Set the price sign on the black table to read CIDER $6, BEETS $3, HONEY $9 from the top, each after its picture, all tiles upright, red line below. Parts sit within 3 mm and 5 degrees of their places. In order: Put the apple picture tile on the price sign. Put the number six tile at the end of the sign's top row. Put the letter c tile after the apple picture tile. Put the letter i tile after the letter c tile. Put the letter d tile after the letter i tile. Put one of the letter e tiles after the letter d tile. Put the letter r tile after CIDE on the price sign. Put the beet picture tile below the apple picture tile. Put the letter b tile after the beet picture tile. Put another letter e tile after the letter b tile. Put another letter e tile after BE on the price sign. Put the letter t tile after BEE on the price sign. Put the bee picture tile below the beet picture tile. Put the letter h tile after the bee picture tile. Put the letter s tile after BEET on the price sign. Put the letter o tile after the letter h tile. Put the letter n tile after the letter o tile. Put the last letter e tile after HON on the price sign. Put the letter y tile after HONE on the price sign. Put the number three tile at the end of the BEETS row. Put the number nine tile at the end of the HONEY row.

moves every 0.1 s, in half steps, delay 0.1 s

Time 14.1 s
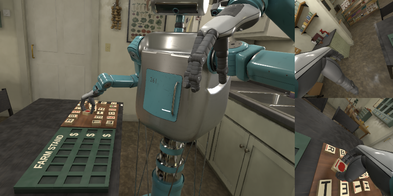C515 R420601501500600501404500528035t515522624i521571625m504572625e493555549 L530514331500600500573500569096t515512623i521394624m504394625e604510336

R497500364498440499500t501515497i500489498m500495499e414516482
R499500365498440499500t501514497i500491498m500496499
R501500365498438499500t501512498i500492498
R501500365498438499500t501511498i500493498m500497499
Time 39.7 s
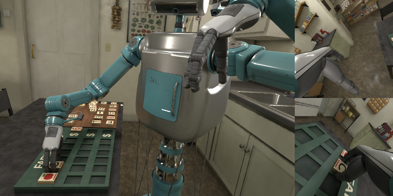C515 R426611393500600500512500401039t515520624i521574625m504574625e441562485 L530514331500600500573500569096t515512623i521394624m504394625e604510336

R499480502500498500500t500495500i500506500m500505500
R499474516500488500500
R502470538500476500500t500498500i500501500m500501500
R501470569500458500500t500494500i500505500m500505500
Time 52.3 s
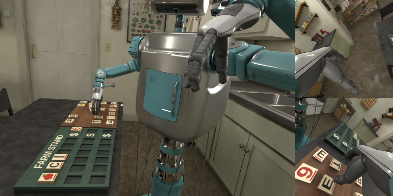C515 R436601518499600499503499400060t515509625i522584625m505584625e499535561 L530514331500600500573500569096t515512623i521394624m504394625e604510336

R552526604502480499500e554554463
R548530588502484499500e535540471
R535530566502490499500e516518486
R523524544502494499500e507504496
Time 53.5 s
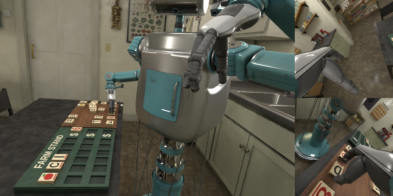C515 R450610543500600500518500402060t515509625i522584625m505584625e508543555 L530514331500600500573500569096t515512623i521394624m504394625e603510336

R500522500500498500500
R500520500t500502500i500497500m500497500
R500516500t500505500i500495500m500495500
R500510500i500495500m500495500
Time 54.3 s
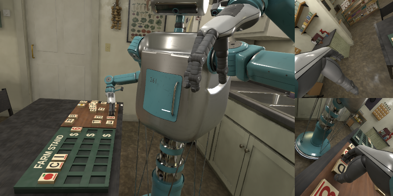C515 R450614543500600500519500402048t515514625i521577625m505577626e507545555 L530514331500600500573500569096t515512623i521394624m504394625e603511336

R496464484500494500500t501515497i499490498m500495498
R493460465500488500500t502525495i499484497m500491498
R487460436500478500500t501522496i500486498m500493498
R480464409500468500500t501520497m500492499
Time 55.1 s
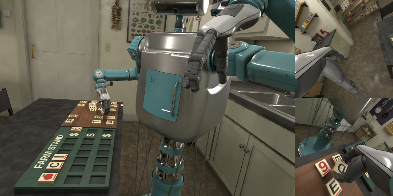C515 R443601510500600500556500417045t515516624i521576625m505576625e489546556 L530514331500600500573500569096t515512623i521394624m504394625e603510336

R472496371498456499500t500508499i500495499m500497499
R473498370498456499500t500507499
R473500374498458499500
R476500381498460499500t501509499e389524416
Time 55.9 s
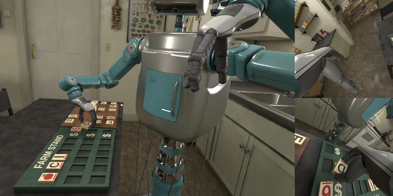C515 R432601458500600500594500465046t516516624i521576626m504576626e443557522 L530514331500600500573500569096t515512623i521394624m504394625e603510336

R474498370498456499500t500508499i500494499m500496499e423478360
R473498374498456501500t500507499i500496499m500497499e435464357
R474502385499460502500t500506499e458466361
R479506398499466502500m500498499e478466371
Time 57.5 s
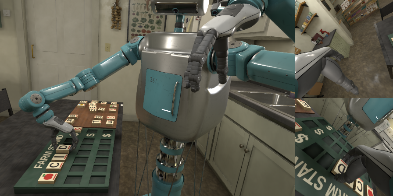C515 R423610419500600500599500511046t515515624i521576625m504576625e431548472 L530514331500600500573500569096t515512623i521394624m504394625e604510336

R500512500t500502500i500499500m500499500
R500506500t500499500i500501500m500501500
Ri500501500m500501500
Rt500499500i500502500m500502500
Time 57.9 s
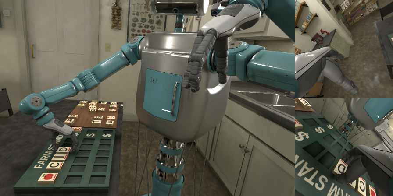C515 R423611419500600500599500511049t515513625i521577625m504577625e431548472 L530514331500600500573500569096t515512623i521394624m504394625e604510336

R500490500t500498500i500502500m500503500
R499480502t500495500i500506500m500506500
R493472517500508500500
R486470535500520500500t500498500i500504500m500504500
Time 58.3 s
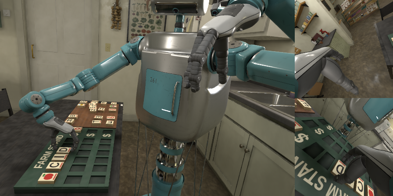C515 R423608420500600500600500509058t515510625i521582625m504583625e430548475 L530514331500600500573500569096t515512623i521394624m504394625e604510336

R474470563500536500500
R464474592501548498500
R458480613501560498500
R456486625500566500500
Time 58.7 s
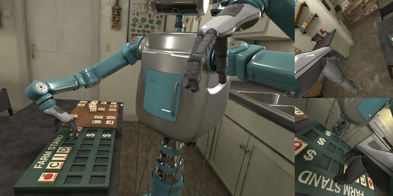C515 R416602438500600500597500475060t515509625i521584625m504584625e428548499 L530514331500600500573500569096t515512623i521394624m504394625e604510336

R457492629500570500500
R457496629501570498500e523444646
R459500632501570498500
R461500630500570500500
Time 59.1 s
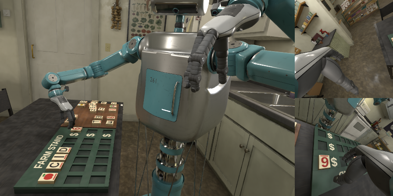C515 R407601466500600500571500430060t515509625i521584625m504584625e433537531 L530514331500600500573500568096t515512623i521394624m504394625e604510336

R465500623500564500500e516378590
R470500614500560500500e497354553
R474500592500550500500e490374520
R480500563500534500500
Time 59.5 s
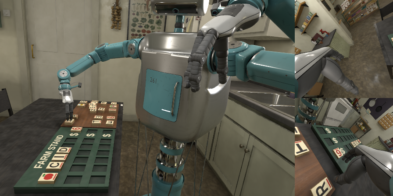C515 R401601490500600500535500406060t515509625i521584625m504584625e434510543 L530514331500600500573500569096t515512623i521394624m504394625e603511336

R487500544500524500500
R492502537500520500500
R492500537500520500500e503476503 Le498500499
R492500537500520500500e510484507
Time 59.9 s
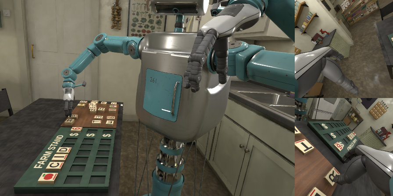C515 R398601499500600500519500402060t515509625i521584625m504584625e434502543 L530514331500600500573500569096t515512623i521394624m504394625e604510336

R490498537502520501500e513492514 Le502498501
R491500539502520501500e517500519 Le500498500
R492500537500520500500e519502520
R493500538500520500500e521508522
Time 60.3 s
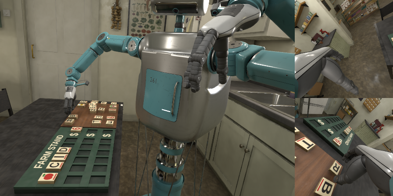C515 R396601507500600500504500400060t515509625i521584625m504584625e437501547 L530514331500600500573500569096t515512623i521394624m504394625e604510336

R493502538500518500500e521506521
R494502536500518500500e518506518
R493500538500520500500e518504516
R493500538500520500500e522504519
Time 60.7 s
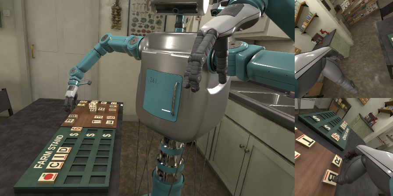C515 R395601515500600500490500400060t515509625i521584625m504584625e441502551 L530514331500600500573500569096t515512623i521394624m504394625e604510336

R491500545500524500500e525508522
R486500573502538501500e539510530
R481500596500552500500e547512532
R482500615500560500500e553518534
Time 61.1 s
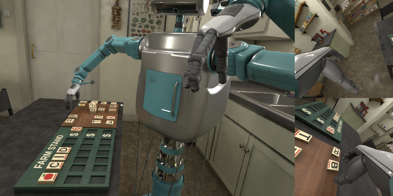C515 R392601529500600500463500407060t515509625i521584625m504584625e449504556 L530514331500600500573500569096t515512623i521394624m504394625e604510336

R480500628500566500500e555526532
R481502634500572500500e556532528
R482504636500572500500e548538522
R485510635500570500500e536544512 Le500502500
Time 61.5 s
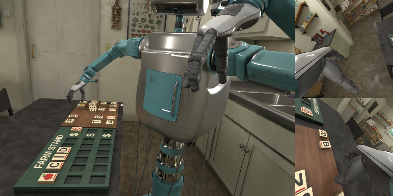C515 R388601558500600500422500437060t515509625i521584625m504584625e460511562 L530513331500600500573500569096t515512623i521394624m504394625e604510336

R486516631502568501500e524550503
R489522620502564501500e514554496
R491528606502556501500e497560487
R492526579502542501500e488552482
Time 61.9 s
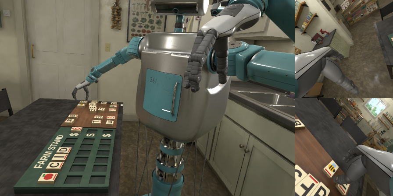C515 R387606583500600499402500479060t515509625i521584625m504584625e463523561 L530514331500600500573500569096t515512623i521394624m504394625e603511336

R494520552502528501500e486538482
R496512528502514501500
hold
R499500502
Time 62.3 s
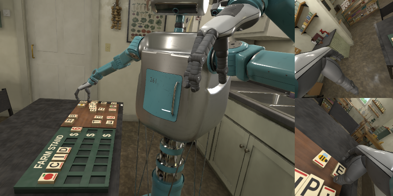C515 R386609590500600499400500492060t515509625i521584625m504584625e461529558 L530514331500600500573500569096t515512623i521394624m504394625e603510336

hold
hold
R499504502
R499514504
R499520504
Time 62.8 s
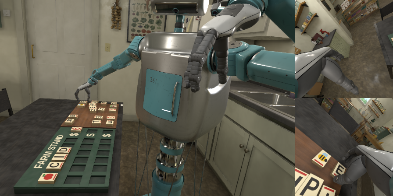C515 R386610591500600500400500492060t515509625i521584625m504584625e460530557 L530514331500600500573500569096t515512623i521394624m504394625e603510336

R500522500t500502500i500499500m500499500
R501518498t500506500i500495500m500495500
R500512500
R500506500i500495500m500495500
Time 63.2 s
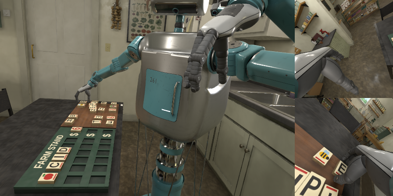C515 R386614591500600500400500492053t515513625i521581625m504581625e458535554 L530514331500600500573500569096t515512623i521394624m504394625e603510336

Rt500504500i500496500m500495500
R500492500t500504500m500498500
R500480500t501517497i500490498m500495498e523492513
R503468488t502527494i500483497m500492498e544484529
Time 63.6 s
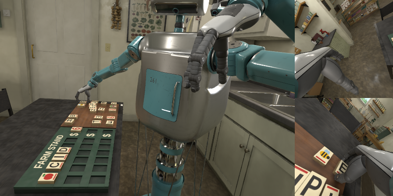C515 R386613591500600500400500492047t515515625i521577625m504578626e460534555 L530514331500600500573500569096t515512623i521394624m504394625e603511336

R508460471t502524494i500485497e562472538
R511458445t501521496m500492499e565458541
R517462419t501517497i499488498m500493499
R520472406t501513498i499490499m500494499
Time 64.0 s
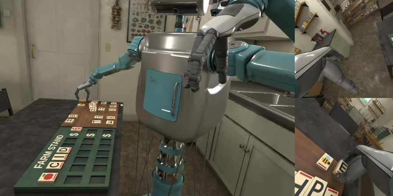C515 R388605583500600501400500492045t515517624i521577625m504577625e473525563 L530513331500600500573500569096t515512623i521394624m504394625e603511336

R522482408t501511498i500492499m500496499
R520490414t500508499i500494499
R520494416t500507499i500495499m500497499e479428502
R520498416e499468502
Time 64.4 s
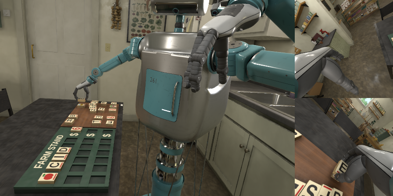C515 R392602564500600501400500492046t515516624i521577625m504577625e472508566 L530514331500600500573500569096t515512623i521394624m504394625e603511336

R519498420498500499500t500508499e526518505
R516498428t501510499i500494500e536544504
R519500418t501512498i500493499m500496499e537552502
R524500393501498498500e531564494
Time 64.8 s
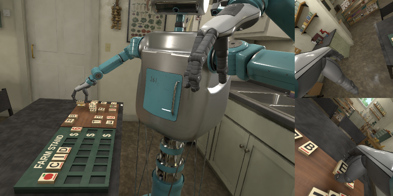C515 R396601547500600500400500492046t515516624i521577625m504577625e479516567 L530514331500600500573500569096t515512623i521394624m504394625e603511336

R528498371e520568489
R532498366t500511499e503568482
R527500383
R517500419
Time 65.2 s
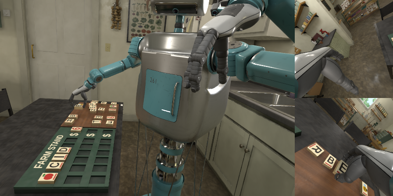C515 R402601520500600500400500491046t515516624i521577625m504577625e481530563 L530513331500600500573500569096t515512623i521394624m504394625e603510336

R511500447
R510500457498498499500
R510500459e479504494
R506498464500500500500e446462501
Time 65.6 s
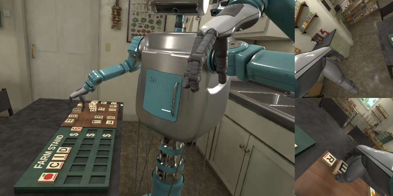C515 R404601508500600500400500491046t515516624i521576625m504577625e477533562 L530514331500600500573500569096t515512623i521394624m504394625e603510336

R507498460e390398500
R517502426t501510499e345388468
R526504393e330420425
R529500377e333446386
